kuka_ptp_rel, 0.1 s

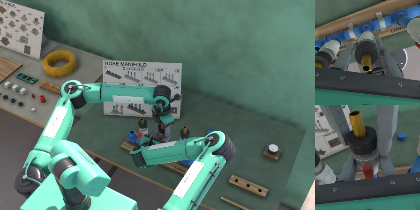R joints 106 11 -121 117 -155 89 -57, 610 9 162, 94 1 -34, 1 -100 0, 41. L joints 103 16 -95 85 -78 90 -141, 611 8 205, 0 1 -100, -49 -87 -1, 56. Torso joints 546. Base. Camera -299 -540 1443, 59 37 -71, 49 -87 -5

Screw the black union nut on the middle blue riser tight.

R: GRIP(31.3)
L: PTP_REL {A1 0.04, A2 0.04, A3 -0.04, A4 0.03, A5 0.05, A6 -0.05, A7 0.93}
